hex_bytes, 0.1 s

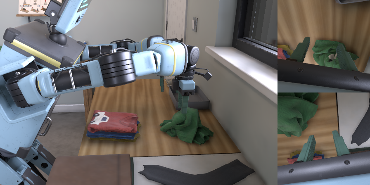R 167 428 947, -1 100 0, 11 0 -99, 40. L 149 457 1226, 4 100 -7, 96 -6 -28, 61. Base. Camera 602, 0 36 93, 100 0 0

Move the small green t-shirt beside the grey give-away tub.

800800800800800800A3680080080080080080072D7F07FF7FF
